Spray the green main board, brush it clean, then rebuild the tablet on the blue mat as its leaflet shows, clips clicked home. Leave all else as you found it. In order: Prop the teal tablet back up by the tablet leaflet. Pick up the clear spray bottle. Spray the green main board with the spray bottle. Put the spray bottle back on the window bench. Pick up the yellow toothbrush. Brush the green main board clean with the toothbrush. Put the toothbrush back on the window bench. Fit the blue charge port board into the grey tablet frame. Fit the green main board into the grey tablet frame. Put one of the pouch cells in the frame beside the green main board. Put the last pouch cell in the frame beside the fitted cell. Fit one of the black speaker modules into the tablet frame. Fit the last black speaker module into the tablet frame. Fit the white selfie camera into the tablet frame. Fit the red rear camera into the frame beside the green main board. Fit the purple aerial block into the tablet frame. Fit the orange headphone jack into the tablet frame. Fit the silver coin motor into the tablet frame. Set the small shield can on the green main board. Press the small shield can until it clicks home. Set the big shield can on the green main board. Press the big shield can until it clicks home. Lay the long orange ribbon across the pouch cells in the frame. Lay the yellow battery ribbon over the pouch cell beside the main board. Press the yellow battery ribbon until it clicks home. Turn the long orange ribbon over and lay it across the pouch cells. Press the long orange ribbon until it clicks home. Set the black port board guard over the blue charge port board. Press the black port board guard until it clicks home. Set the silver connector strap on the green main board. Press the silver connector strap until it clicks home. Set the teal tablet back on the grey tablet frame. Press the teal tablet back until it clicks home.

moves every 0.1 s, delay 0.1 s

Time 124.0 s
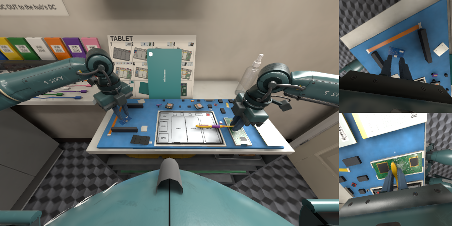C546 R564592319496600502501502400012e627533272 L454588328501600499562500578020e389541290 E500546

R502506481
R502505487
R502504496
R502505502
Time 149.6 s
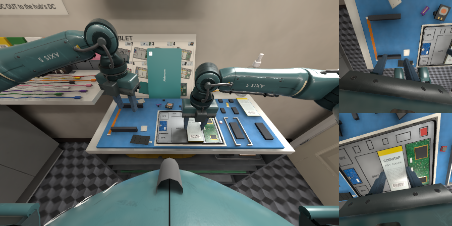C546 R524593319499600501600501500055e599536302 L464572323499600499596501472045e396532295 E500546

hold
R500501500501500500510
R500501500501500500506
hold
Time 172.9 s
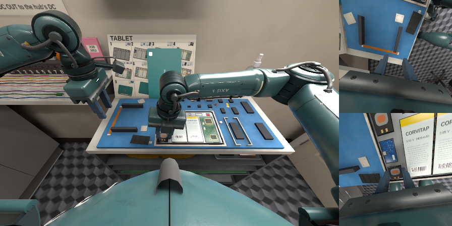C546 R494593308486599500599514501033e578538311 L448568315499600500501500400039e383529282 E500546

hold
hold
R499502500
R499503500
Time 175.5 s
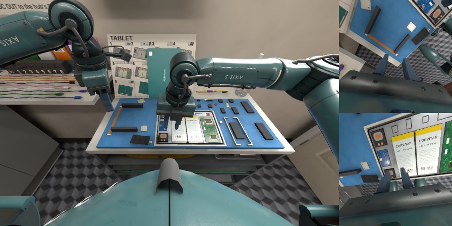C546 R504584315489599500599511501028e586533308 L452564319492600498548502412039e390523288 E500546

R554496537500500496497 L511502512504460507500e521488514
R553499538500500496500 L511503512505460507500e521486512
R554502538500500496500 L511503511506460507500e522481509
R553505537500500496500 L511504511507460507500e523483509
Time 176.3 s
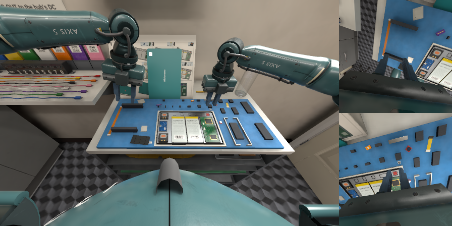C546 R548586347499600500600501501020e606535297 L462568330473596494594528519039e411511299 E500546

L510515511511464507500
L508518509509473506500
L505519506506482504500
L502512502503491501500
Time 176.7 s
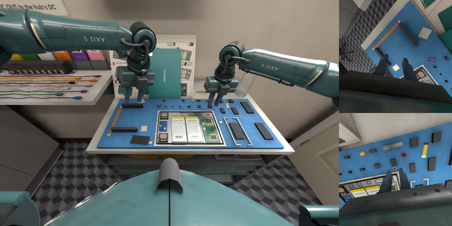C546 R549588348500600500600500501020e606536297 L465574334467594493574531559039e418512302 E500546

L501504501501497500500
L500500500
hold
R500501500
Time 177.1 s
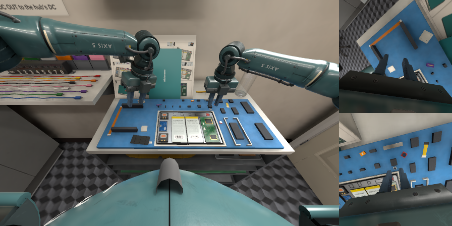C546 R549588348500600501600500501020e606535297 L466577335466594493569530566039e419513303 E500546

R499509500499501500500
R499518500
R499518500
R500512500
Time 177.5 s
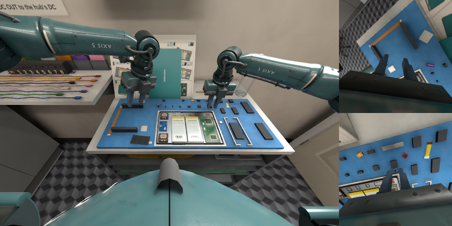C546 R549593348500600500600500500020e606537297 L466577335466594493569530566039e419513303 E500546

R500506500
hold
hold
R500500500500500500480
hold
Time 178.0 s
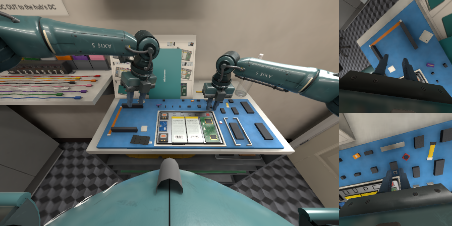C546 R549595348500600500600500500020e606539297 L466577335466594493569530566039e419513303 E500546

hold
hold
hold
hold
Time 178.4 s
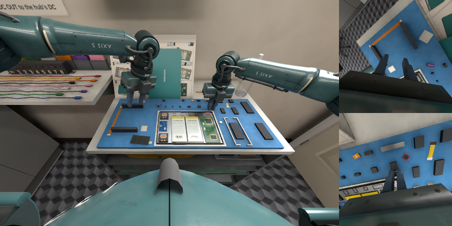C546 R549595348500600500600500500008e606539297 L466577335466594493569530566039e419513303 E500546

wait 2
R500494500
R498487499
R491481497
R481480494
R468485490
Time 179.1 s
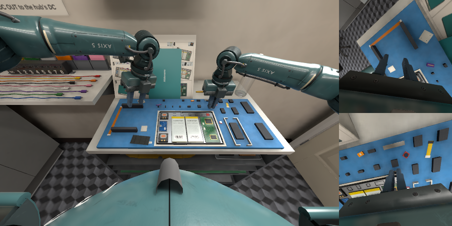C546 R547590347500600500600500500008e605537297 L466577335466594493569530566039e419513303 E500546

R458492487
R455502485
R459510486
R472515491
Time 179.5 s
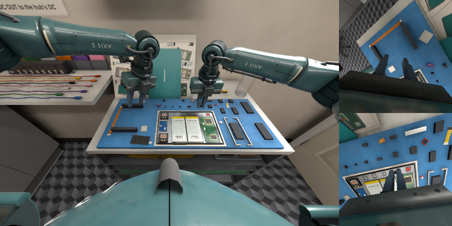C546 R532586342500600500600500500008e597535303 L466577335466594493569530566039e419513303 E500546

R485514496501499500500
R494509498
R498503499500500500500
R500500500
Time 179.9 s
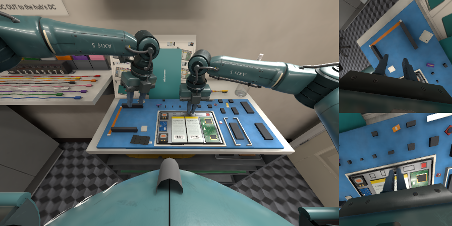C546 R523592339500600500600500501008e591537306 L466577335466594493569530566039e419513303 E500546

hold
hold
R500501499
R500503499e500499500
R500504499e500499500
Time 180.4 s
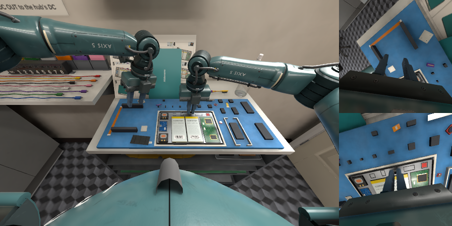C546 R523592339500600500600500501008e591537306 L466577335466594493569530566039e419513303 E500546

R500504500
R500504500
R500504500499500501500
hold
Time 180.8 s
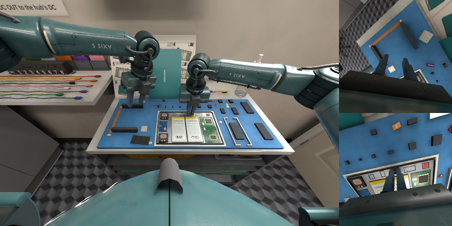C546 R523594339500600500600500501008e591538306 L466577335466594493569530566039e419513303 E500546

R500501500500500500500
hold
hold
hold
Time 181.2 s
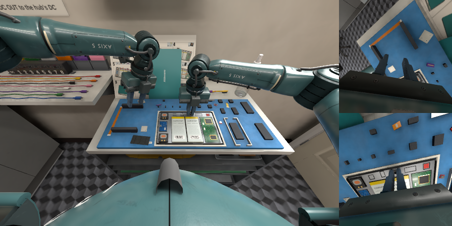C546 R523595339500600500600500501008e592538306 L466577335466594493569530566039e419513303 E500546

R500500500500500500510
R500500500500500500506
hold
hold
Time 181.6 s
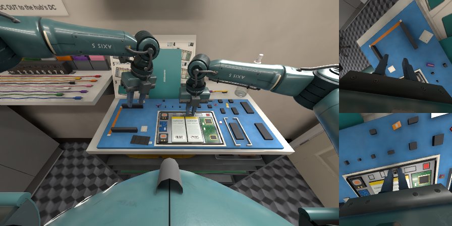C546 R523595339500600500600500501014e592538306 L466577335466594493569530566039e419513303 E500546

R500499500
R500492500
R502484501500502500504
R513478507500508500500
R526476513500517500507 L501499500
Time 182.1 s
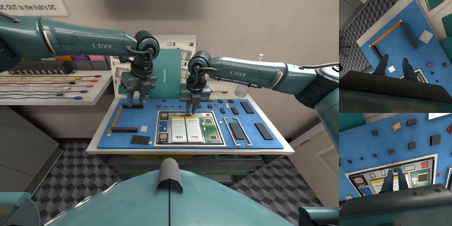C546 R524590339500600500600500498018e593536305 L466577335466594493569530566039e419513303 E500546

R542480521500527500500 L505494504
R552488527501534500500 L511488511
R558498529500537500500 L524492524
R555505528500535500500 L536501534
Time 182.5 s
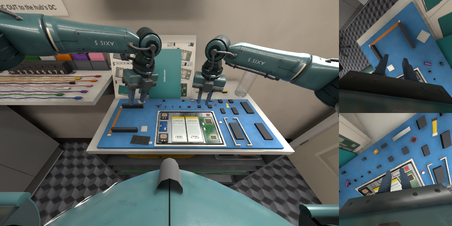C546 R539583347500600500593500464023e600534301 L468574337466594493569530566039e422512304 E500546

R542512521500526500500 L540516537
R525514512501516500500 L536526534
R510510505501507499500 L523528523
L511524512
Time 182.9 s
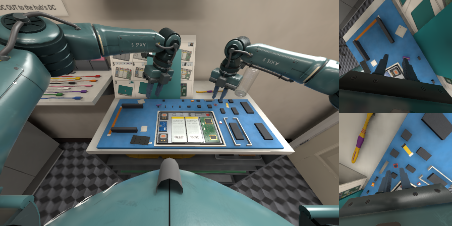C546 R558588357500600500571500430023e605536297 L485581352466594492569531566039e446521310 E500546

L504514505
R499500500500500500500
R500500500 L500501500
hold
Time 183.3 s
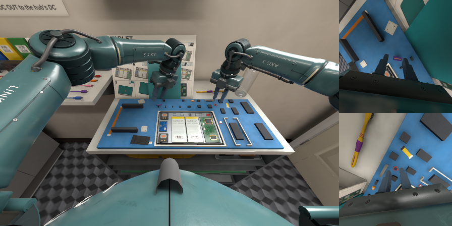C546 R558588357500600500571500429023e605536297 L487586354466594493569530566039e448523311 E500546

hold
hold
R499509500
R499518500
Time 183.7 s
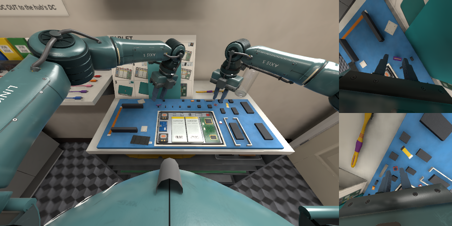C546 R558588357500600501571500429023e605537297 L486586354466594493569530566039e448523311 E500546

R500519499
R500513499e500502500 Le501500500
R500506500
R500502500
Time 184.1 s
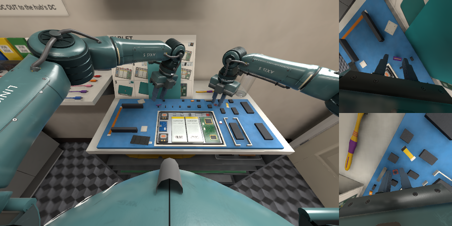C546 R558595357500600500571500430023e605538297 L486586354466594493569530566039e448523311 E500546

hold
R500500500499500501485
hold
R500500500500500500500
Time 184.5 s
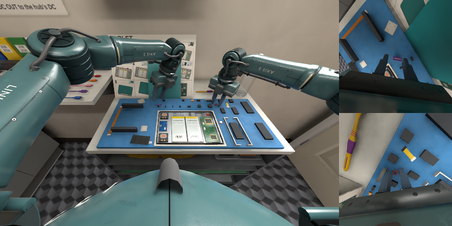C546 R558595357500600500571500429020e605538297 L486585354466594493569530566039e448523311 E500546

hold
R500500500
R500500501500500500495
hold
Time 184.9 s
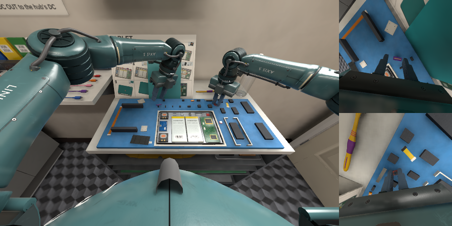C546 R558595357500600500571500429013e605538297 L486585354466594493569530566039e448523311 E500546

R500500500
hold
R500499500
R500494500
R499487499500499500500
R494481493500491500500
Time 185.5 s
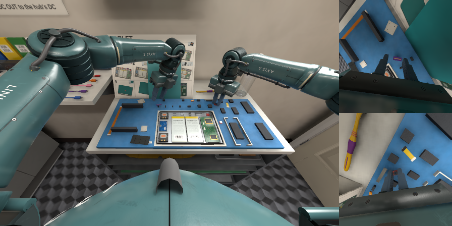C546 R558594357500600500571500429013e605538297 L486585354466594493569530566039e448523310 E500546

R489480486500482500500
R483485479500472500500
R479492474500465499500
R478501472500464499500
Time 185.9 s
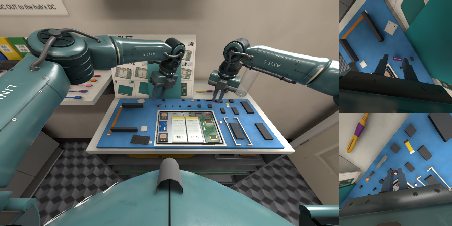C546 R553586351500600500586501449013e606535296 L486585354466594493569530566039e448523311 E500546

R479508474500466500500
R484514481499474500500
R490516488499484500500
R495510494500493500500
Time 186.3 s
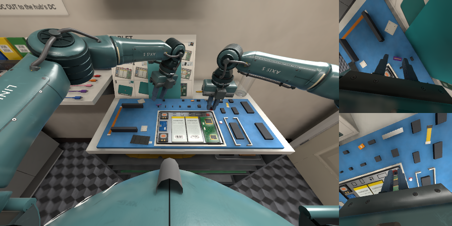C546 R545590340500600500600500497013e606537296 L486585354466594493569530566039e448523311 E500546

R499504498
hold
hold
R500502500499500501500
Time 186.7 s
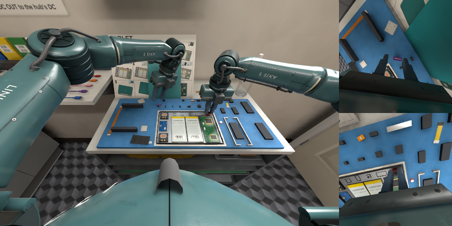C546 R544592339500600501600500501013e607537296 L486585354466594493569530566039e448523311 E500546

R500504500
R500504500
R500504500
R500504500
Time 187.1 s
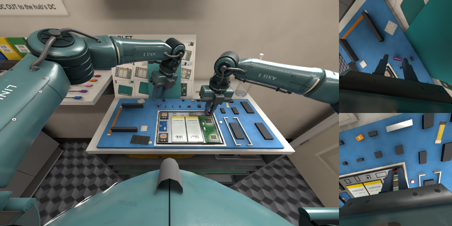C546 R544593339499600500600501501013e607538296 L486585354466594493569530566039e448523310 E500546

R500504500
hold
hold
R500501499
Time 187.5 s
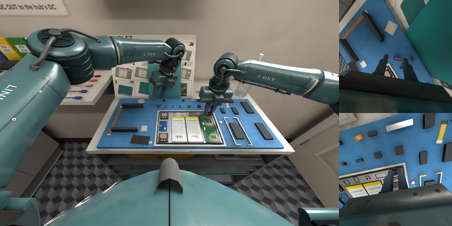C546 R544594339499600500600501501013e607538296 L486585354466594493569530566039e448523311 E500546

R500499499
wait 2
R500502500
R500503500
hold
